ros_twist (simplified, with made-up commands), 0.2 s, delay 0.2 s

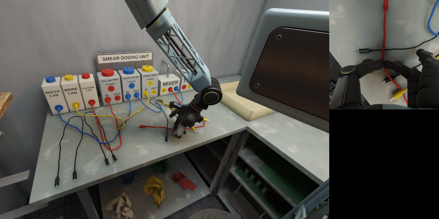R 485 -53 822, 39 17 -90, 60 -79 11, 0, tips 0 -14 158, 30 94 176, 0 9 160, -30 94 176. Camera 119 391 1332, 59 -58 -56, -67 -74 7

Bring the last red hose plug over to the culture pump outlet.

twist: {linear: {x: -0.001, y: 0.000, z: -0.002}, angular: {x: 0.00, y: 0.00, z: 0.00}}
gripper: {position: 0.000}
thumb: {thumb_x: 0.000, thumb_y: 0.006, thumb_z: -0.005}
index: {index_x: 0.000, index_y: -0.008, index_z: 0.000}
middle: {middle_x: 0.000, middle_y: -0.013, middle_z: -0.007}
ring: {ring_x: 0.000, ring_y: -0.007, ring_z: 0.000}
